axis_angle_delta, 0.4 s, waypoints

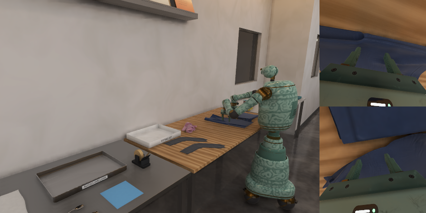R 495 -92 57, 0 1 -100, -99 -13 0, 66. L 466 127 46, 1 -13 -99, 100 7 0, 68. Base. Camera -588 2199 706, 70 -68 -22, -70 -72 -1

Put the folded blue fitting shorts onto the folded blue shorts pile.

right position: -2.8 1.4 -1.0; rotation: -0.16 0.01 -0.99 3.1; gripper: 6.7
left position: -1.7 -0.3 -0.8; rotation: 0.99 0.09 -0.10 7.7; gripper: 6.8
base: 0.0 0.0 0.0
